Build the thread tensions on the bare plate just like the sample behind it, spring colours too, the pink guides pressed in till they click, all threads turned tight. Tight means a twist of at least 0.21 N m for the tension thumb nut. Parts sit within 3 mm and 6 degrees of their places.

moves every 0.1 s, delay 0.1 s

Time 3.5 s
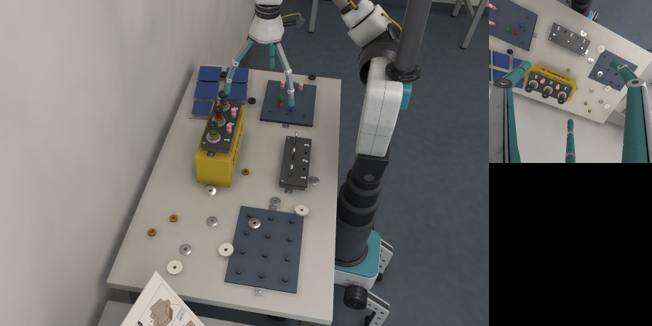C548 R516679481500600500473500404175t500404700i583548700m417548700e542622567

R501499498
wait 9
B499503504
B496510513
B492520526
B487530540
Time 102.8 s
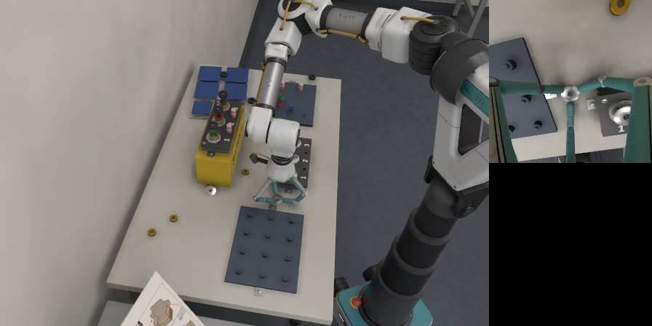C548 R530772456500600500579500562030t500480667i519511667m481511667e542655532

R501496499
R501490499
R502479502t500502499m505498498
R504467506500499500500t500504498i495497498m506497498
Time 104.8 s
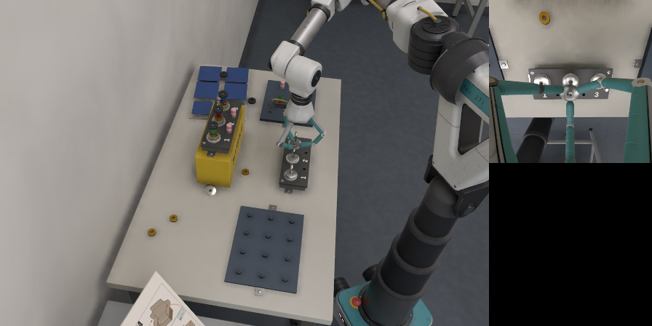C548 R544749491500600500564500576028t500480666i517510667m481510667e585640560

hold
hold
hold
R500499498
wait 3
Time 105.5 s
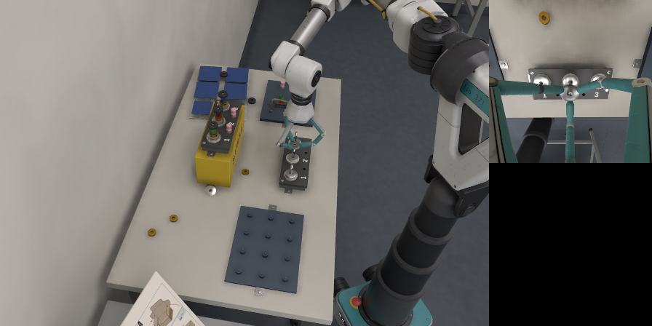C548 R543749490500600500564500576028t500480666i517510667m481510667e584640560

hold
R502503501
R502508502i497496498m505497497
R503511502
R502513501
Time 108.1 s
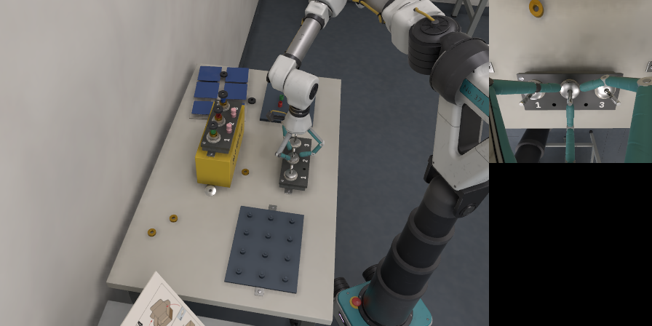C548 R542755490500600500563500578039t500474667i523513667m477512667e580641559

R460461471500486498500
R451467465500483498500
R446471461499481498500e448505475
R445473460499481498500e447502471
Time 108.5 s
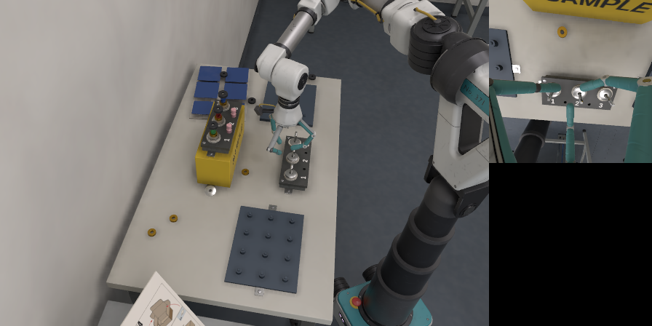C548 R530745482502600500552499586039t500474667i523513667m477512667e568643553

R444473460499481498500
R444474460499481498500
R445477461499481498500
R447483462499481498500
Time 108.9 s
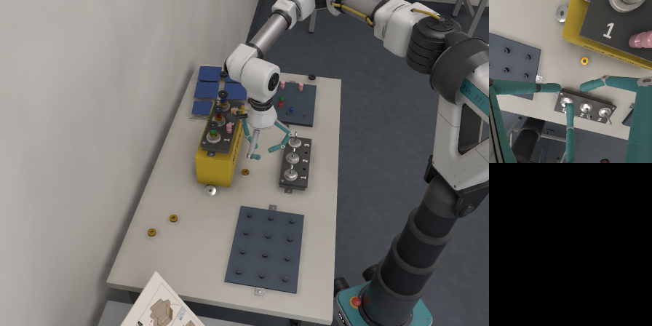C548 R510736469505600500530499595039t500474667i523513667m477512667e551643542

R451502464499483499500
R455521467499484499500
R461541472499486500500e468515462
R468551477499488500500e473519464
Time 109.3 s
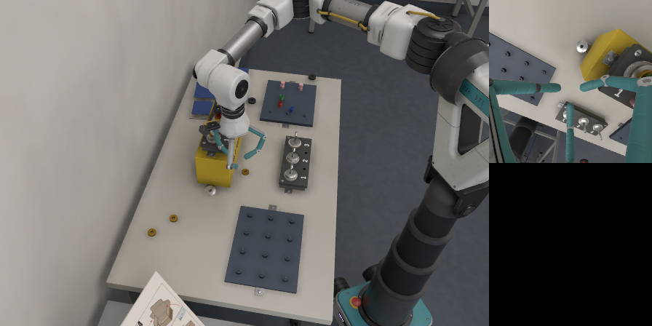C548 R496738459508600500514499599039t500474667i523513667m477512667e538645529

R478552484499492500500e480521470
R487546489e487520478
R494531495
R499516497
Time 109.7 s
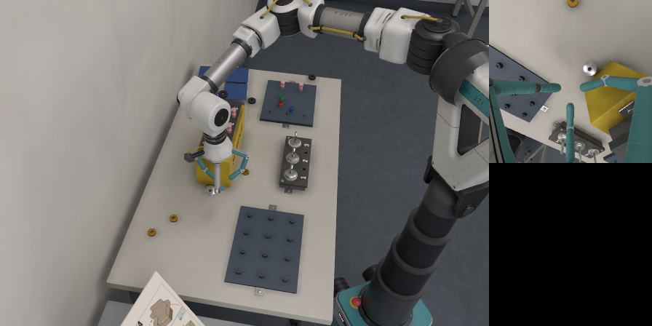C548 R488756454509600500505500600039t500474667i523513667m477512667e532651520

hold
R502501499500499501500
hold
hold
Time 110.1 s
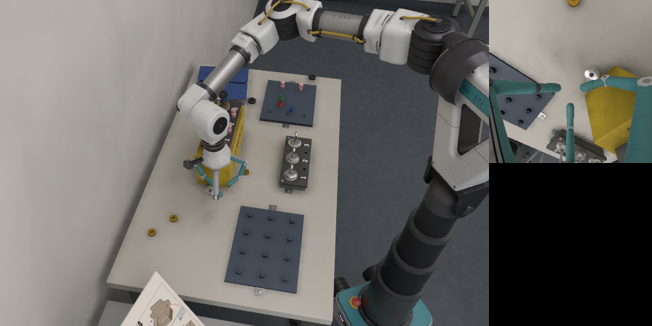C548 R488757454508600500504500600039t500474667i523513667m477512667e532652520

hold
Rt500494505i505503505m495503505
Rt500488520i510506520m490506520
Rt500483530i512507530m488508531
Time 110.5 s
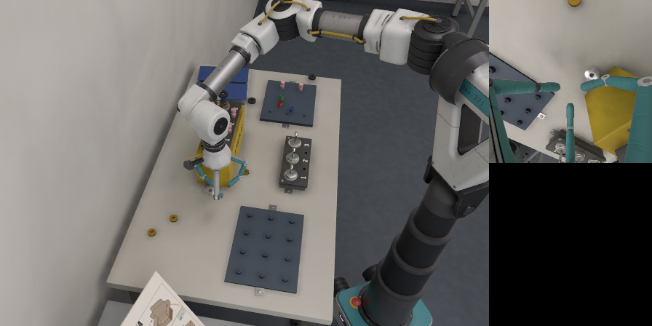C548 R488757454508600500504500600053t500467676i528516676m472516675e532652520

Rt500490522i507505521m493505522
Rt500496510i506504511m494504511
Rt500497503
hold
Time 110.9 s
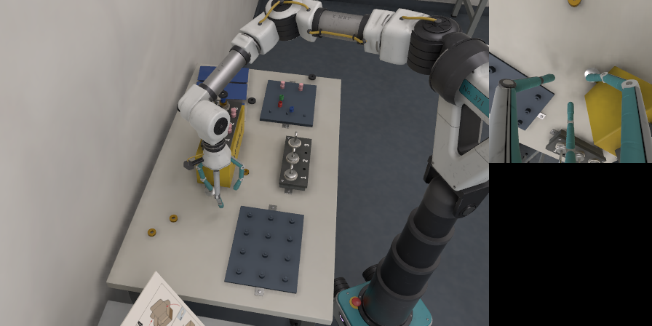C548 R488757454508600500504500600079t500454699i540523699m460523699e532652520

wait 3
R501502502
R500508505
R500512507
R501514506
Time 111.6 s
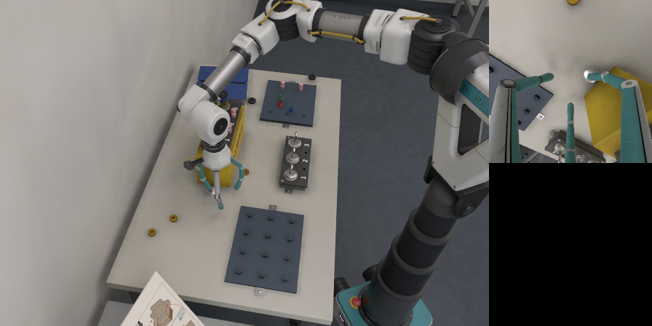C548 R488760455508600500504500600080t500453699i540523699m460523699e532652520

R501510503
hold
R502503498
R503503495
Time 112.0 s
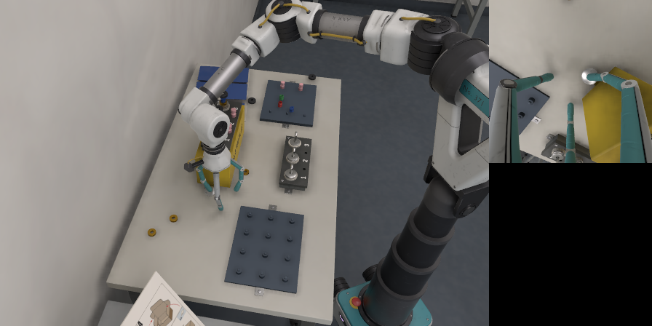C548 R488762455508600500504500600079t500453699i539523699m460523699e532653520

R504504492i502500501
R506504488
R507503485i502500501
R509502482
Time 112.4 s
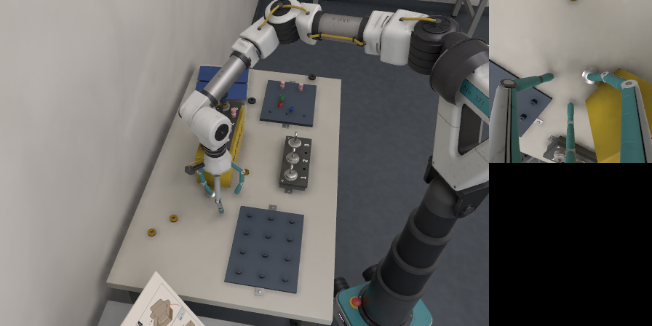C548 R489763453507600500504500600081t500453699i541524699m460523699e531654519

R508501484i501499501
R506498488
R503496494i500498501
R499493499
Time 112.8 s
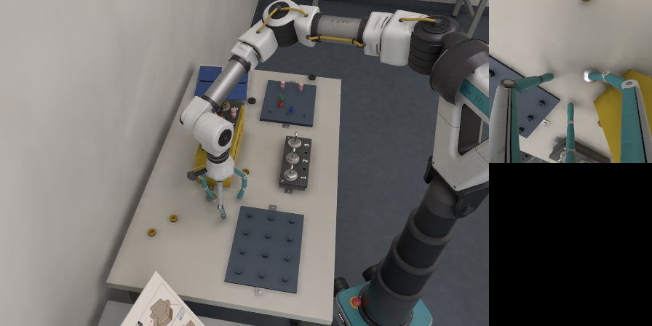C548 R490763449508600500504500600081t500453699i542524700m460523699e530654517

R495489503i499498500
R489486507
R488487508i499500499
hold
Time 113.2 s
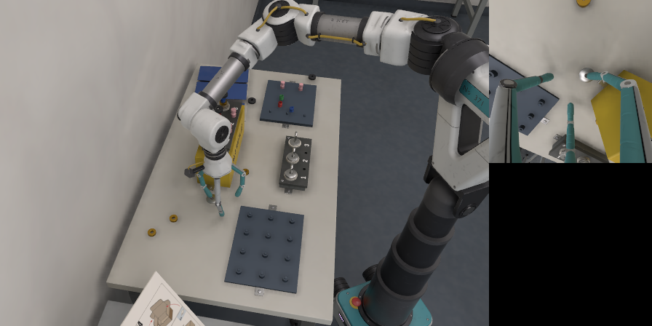C548 R488760451508600500504500600080t500453699i541522700m460523699e531653517

hold
R500497500i500501500
hold
hold
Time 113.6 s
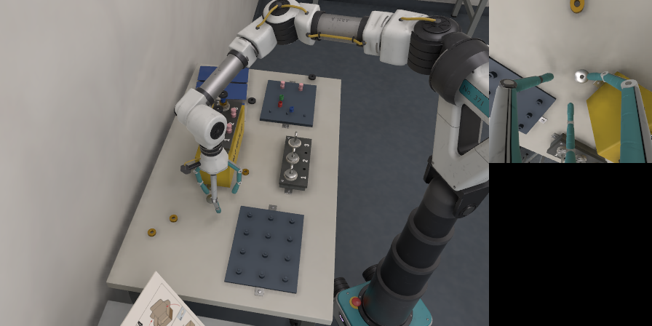C548 R486759451508600500504500600080t500453699i540523699m460523699e531653518

hold
hold
hold
R502498500
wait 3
Rt500503500i498499500m502498500
Rt500508489i493496489m507496489
Rt500512478i490494478m510494478
Rt500512471i490494471m510494471
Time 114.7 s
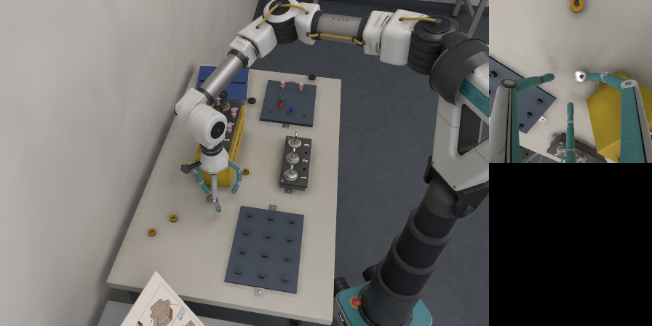C548 R486759451508600500504500600066t500460692i534520693m466519692e531653518

Rt500511480i491495480m509495480
Rt500505498i494497498m505497498
Rt500500498i500500498m499500498
Rt500499497i500500497m500500497
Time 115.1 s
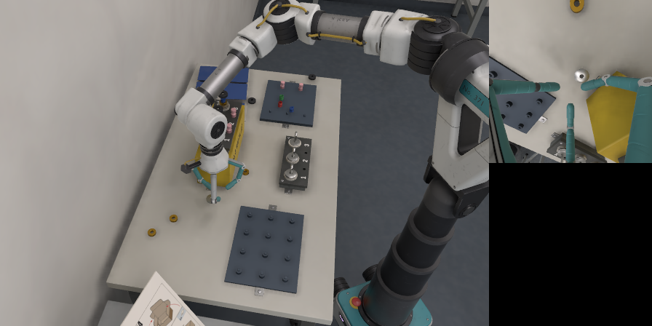C548 R486759451508600500504500600042t500472672i523514672m477513672e531653518

Rt500509491i491495490m509495490
Rt500500499i501501499m499501499
R500500500t500501500i498499500m502499500
R496504504500501503500t500497503i504502503m497502503
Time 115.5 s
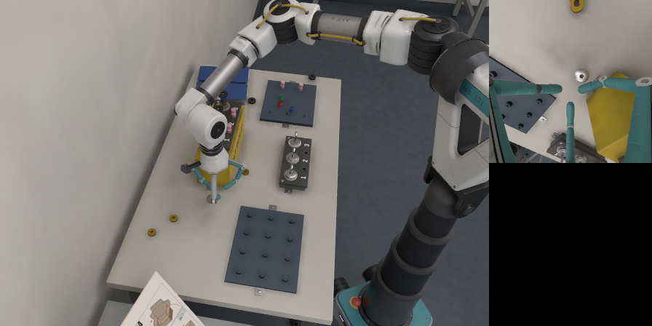C548 R486759451508600500504500600036t500475666i521512666m479512666e531653518

R491509508500502505500
R488513511500503507500m499501501
R488515511500502506500
R492511508500502505500
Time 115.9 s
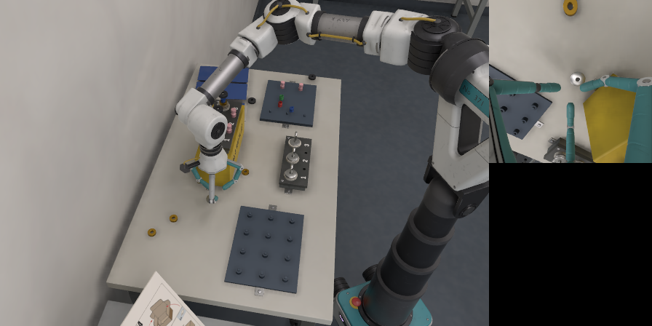C548 R483762454503600499506500600039t500474668i522513667m478513667e532654519

hold
hold
hold
hold
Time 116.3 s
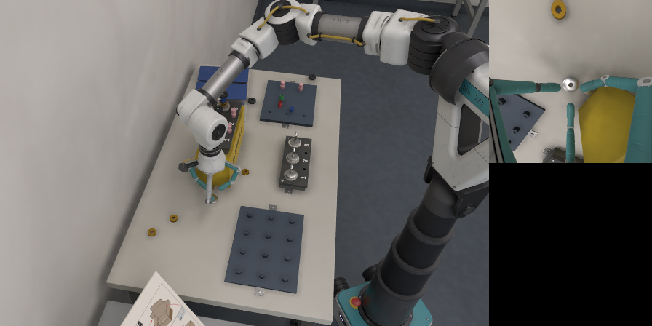C548 R481764456500600499507501600039t500474668i522513668m478513667e532654519

R499505499
R498511498
R497517498
R498518498
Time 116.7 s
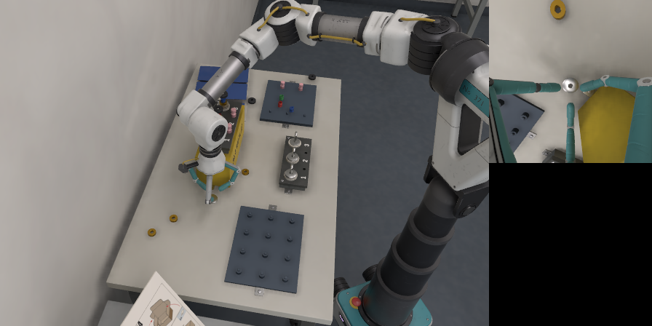C548 R481766455500600499507501600039t500474668i522513668m478513667e531656518

R499516499
R501512499
hold
hold
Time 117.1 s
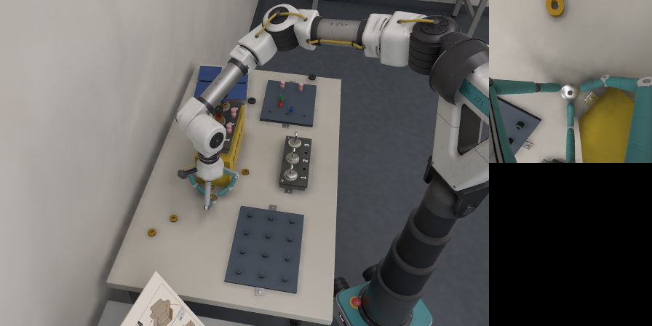C548 R480772455500600499507501600039t500474668i522513668m478513667e531658516

hold
Rt500503500i498499500m502499500
Rt500505500i496497500m504497500
Ri496497500
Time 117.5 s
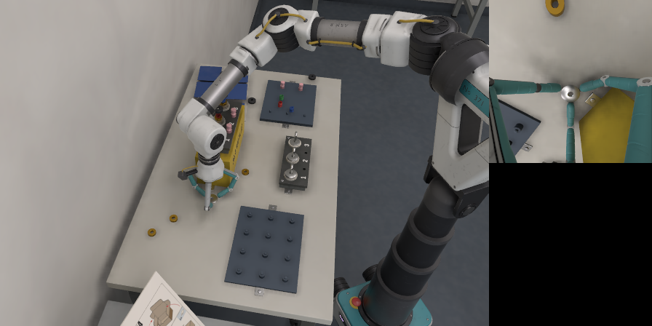C548 R480772455500600499507501600034t500477667i521512667m480512667e531658516

Rt500505500i496497500m504497500
Rt500504500i499500500m500500501
Rt500501500i498500499m501500499
Rt500502498i495498497m505498497
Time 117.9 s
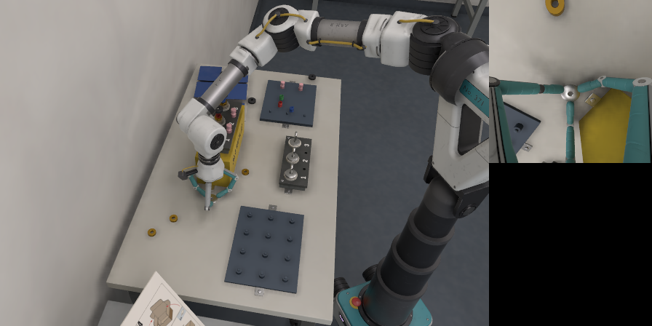C548 R480772455500600499507501600029t500481667i519511668m481511668e531658516

Rt500502498m505497497
R501499500i495497498
R501492499e499496500
R502482500t500502499i495497498m506497498e500489504
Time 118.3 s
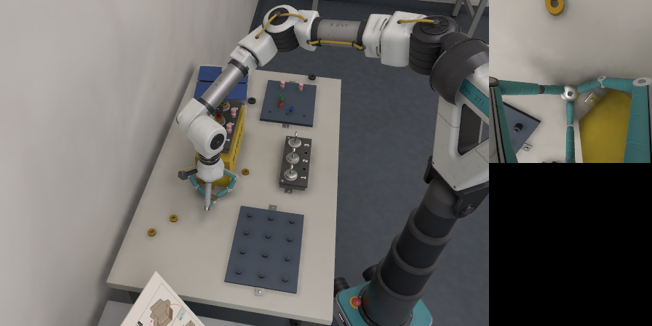C548 R480772455500600500507500600027t500481666i517510667m482510667e531658517

R503464501t500504499i495497498m507497498e503482511
R506448503500501500500t500505498i494496497m507497497
R509435505500502500500m508497497
R512429507501503499500
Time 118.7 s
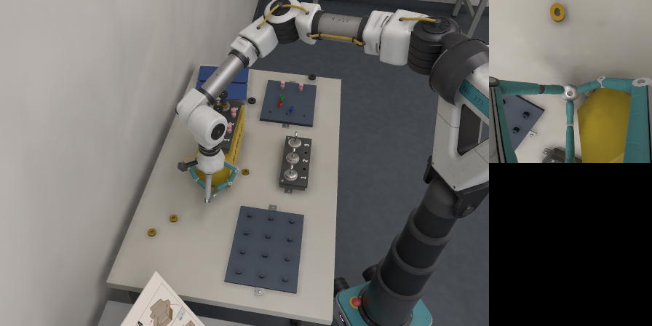C548 R481759456499600499508501600027t500481666i517510667m482509667e533651521

R517428512501504499500
R523429516501506499500
R528432521500507499500
R532436524500508500500
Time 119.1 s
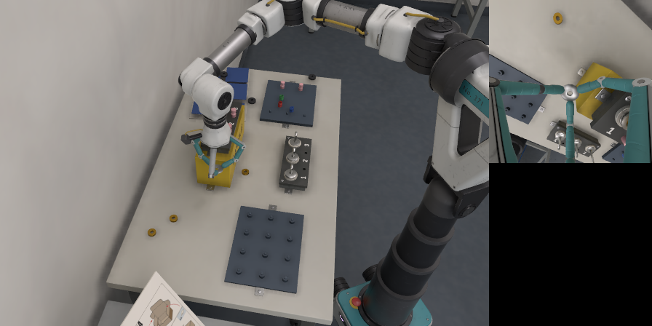C548 R487737461500600500514500599027t500481666i517510667m482509667e539643531

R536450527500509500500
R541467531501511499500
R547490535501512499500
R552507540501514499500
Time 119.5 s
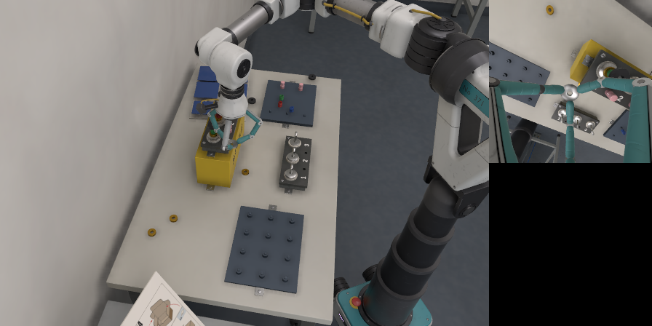C548 R499724470499600500524500597027t500481666i517510667m482509667e551640542

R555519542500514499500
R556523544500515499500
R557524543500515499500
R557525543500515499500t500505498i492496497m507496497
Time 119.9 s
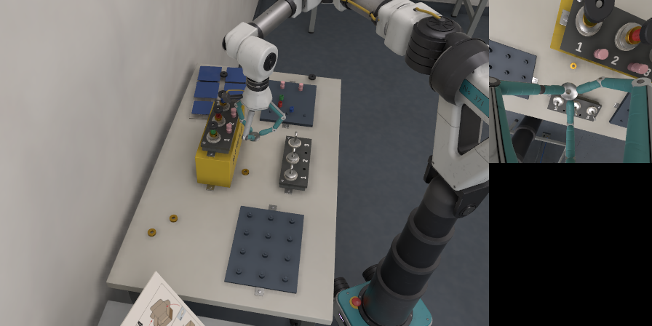C548 R518732486500600500542500591014t500486664i512506664m489507664e569641554

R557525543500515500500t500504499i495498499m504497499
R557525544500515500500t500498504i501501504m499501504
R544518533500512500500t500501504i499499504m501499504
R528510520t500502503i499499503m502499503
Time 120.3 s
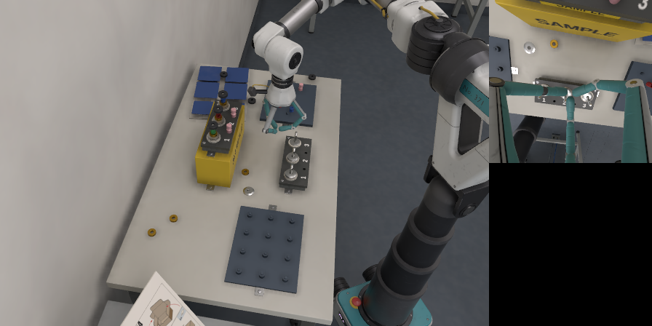C548 R534739499500600500555501584011t500487668i510506667m490506668e589639561

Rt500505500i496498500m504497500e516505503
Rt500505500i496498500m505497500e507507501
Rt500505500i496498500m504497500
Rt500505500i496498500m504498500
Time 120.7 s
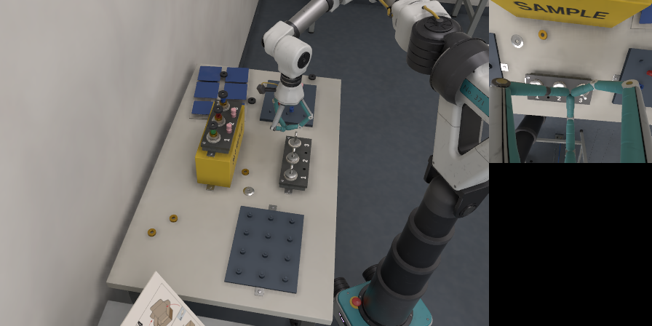C548 R536740500500600500556500583001t500493668i506503668m495503668e593639562

Rt500502500i499500500m501500500
Rt500503498i496498498m504498497
R500498498500499500500
R496492492500492500500t500497499i501500499m499500498
R489487483500483500500t500487500i511506500m490506500
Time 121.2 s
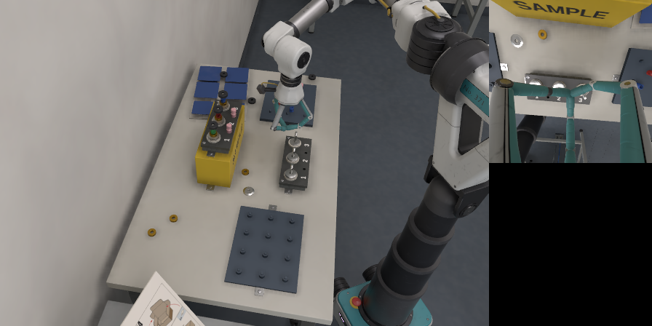C548 R535739499500600500553500585002t500492667i506503667m494503667e592640562

R478488468500468500500t500483500i517509500m483510500
R468492455500454500500t500485500i515508500
R461497446500444500500
R458500442500440500500
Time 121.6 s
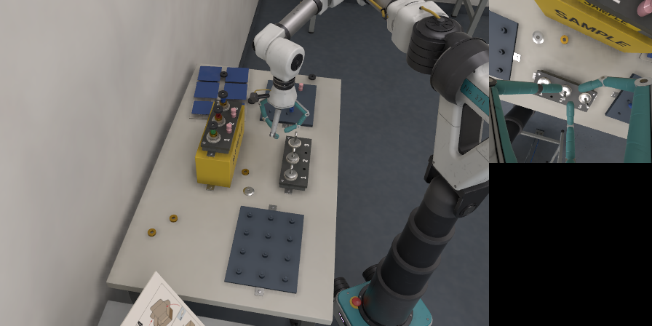C548 R527737488500600500515500599038t500475667i522512667m478512668e577641557

R457502440500439501500
R459506442500440501500e435508460
R465517450500448501500e445508461
R473531460500459501500e457508467
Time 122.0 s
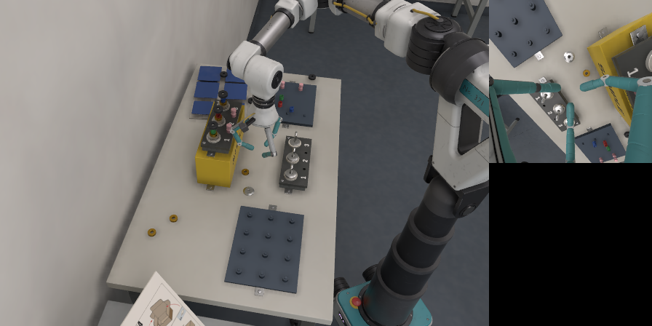C548 R512740468501600500447500585039t500474667i523512667m478513668e554644545

R483547473500472501500
R490557484499483501500
R496558492499491501500
R499550497
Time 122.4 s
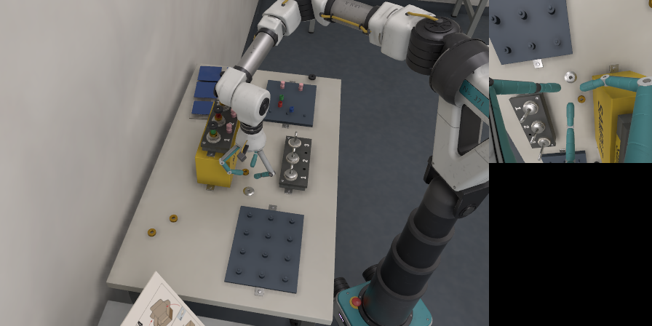C548 R508755463501600500432500573039t500474667i523512667m478513668e545648536

R501533498
hold
hold
hold
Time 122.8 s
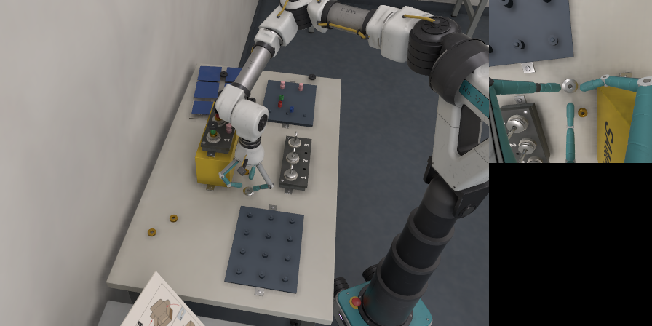C548 R508764463500600500431500572039t500474667i523512667m478513668e543652534

hold
R501505500
R501512500
R501518500
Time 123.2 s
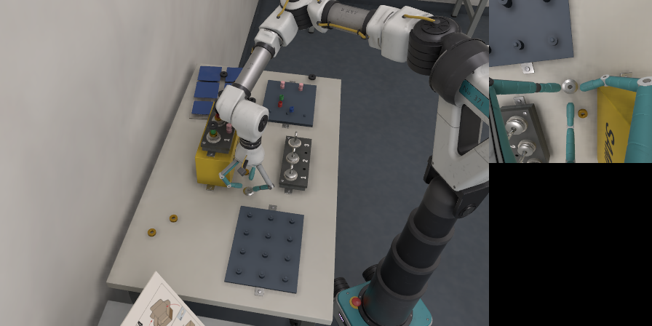C548 R508766463500600500431500572039t500474667i523512667m478513668e543652534

R501519499
R501516499
R501512499
hold
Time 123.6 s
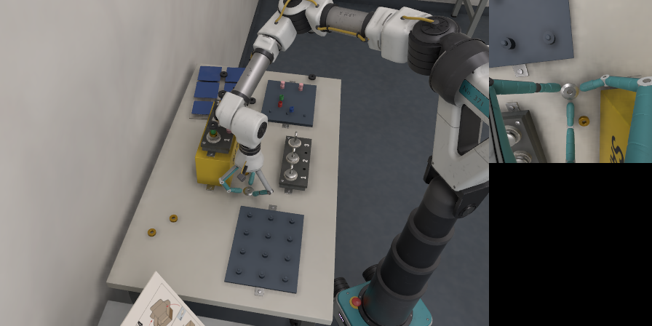C548 R508772463500600500431500572039t500474667i523512667m478513668e542654532

R501503500
hold
hold
Rt500504500i496498500m505498500
hold
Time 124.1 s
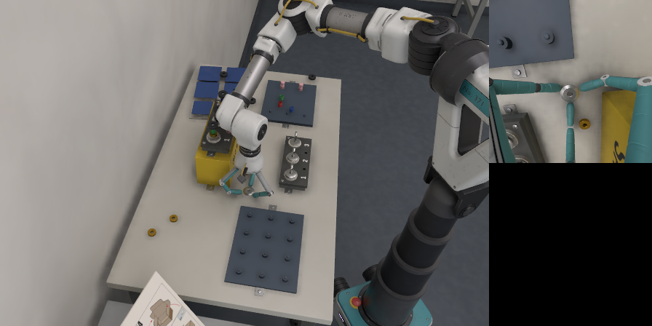C548 R508772463500600499431500572034t500476667i521511667m481512668e542655532

Rt500504500i496498500m504497500
Rt500504501i496498500m504497500
Rt500499501i496498500m500499500
Rt500501500i499500500m502499499
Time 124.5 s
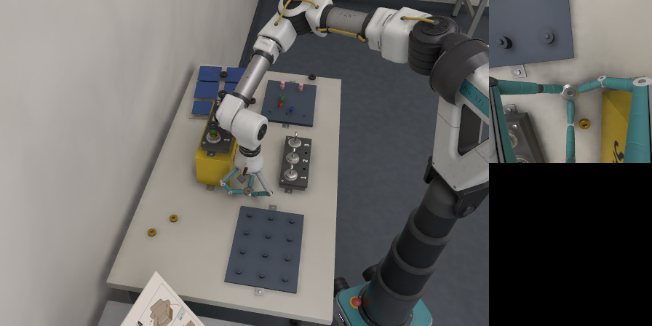C548 R508772463500600499431500572029t500478668i518510668m482510668e542655532

Rt500503498i496498498m505497497
hold
R502496499i496498498
R502489499
R502475499
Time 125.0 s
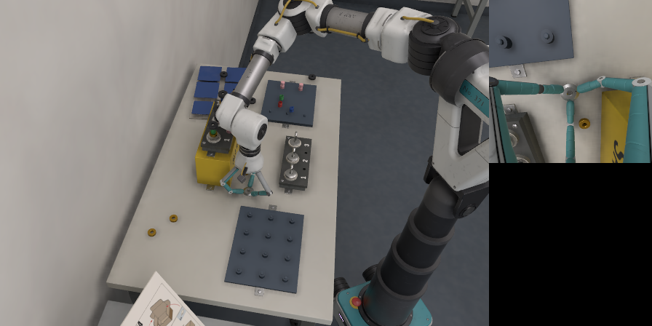C548 R508771463500600500431500572027t500480666i518510667m484510667e542654533

R502458500500501500500t500503499i495498498
R504443502501502500500m504497498e512478516
R504434503501504500500t500503498
R510438509501509500500
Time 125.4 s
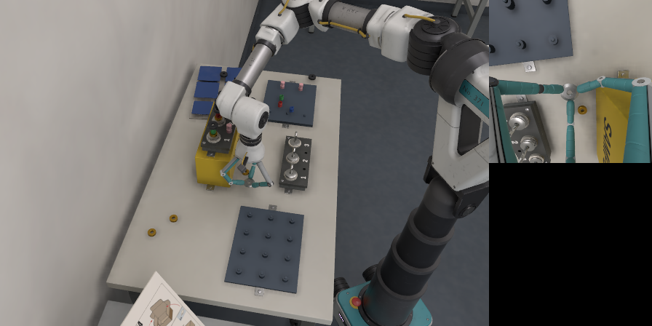C548 R508756464499600500432500573027t500480667i517510667m484510667e545649537

R518451518500517499500
R528468531500528499500t500504498i494497497m505497497
R537483542500539499500i495497498m505497498
R544494550500547500500t500503499i496498498m504497498
